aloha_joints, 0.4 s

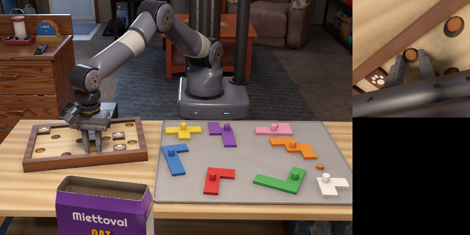R joints 33 62 42 0 76 -25, 583 -345 898, 0 0 -100, -15 -99 0, 26. Torso joints 480. Base. Camera 1685 -47 1548, -90 -4 -44, -4 100 -1
[0.585, 1.080, 0.737, 0.002, 1.326, -0.438, 0.24, 0.480, 0.000, 0.000, 0.000]

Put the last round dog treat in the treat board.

[0.545, 1.006, 0.789, 0.002, 1.348, -0.398, 0.31, 0.480, 0.000, 0.000, 0.000]
